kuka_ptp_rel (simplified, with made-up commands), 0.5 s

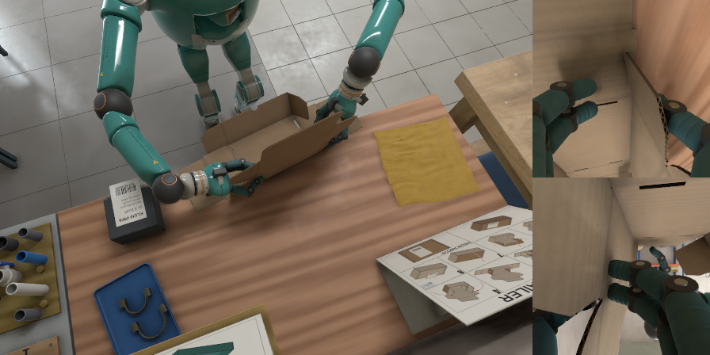R joints 93 49 -38 56 -53 74 14, 673 -80 852, 2 92 -38, -100 1 -3, 0, tips 0 -19 143, 12 -4 142, -12 -7 142. L joints 110 68 -67 91 -83 71 47, 627 157 823, 21 -33 -92, 98 3 21, 43, tips 0 31 145, 12 -29 146, -12 -29 147. Torso joints 306. Base. Camera 975 -185 1646, -33 15 -93, 38 93 1

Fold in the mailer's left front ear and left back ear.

R: PTP_REL {A1 -0.07, A2 0.09, A3 0.02, A4 0.23, A5 0.00, A6 -0.08, A7 0.09}
L: PTP_REL {A1 6.27, A2 -9.62, A3 -4.73, A4 2.70, A5 -12.11, A6 4.34, A7 14.38}
L: GRIP(41.4)
L: SET_thumb({thumb_x 0.0, thumb_y -0.9, thumb_z 1.2})
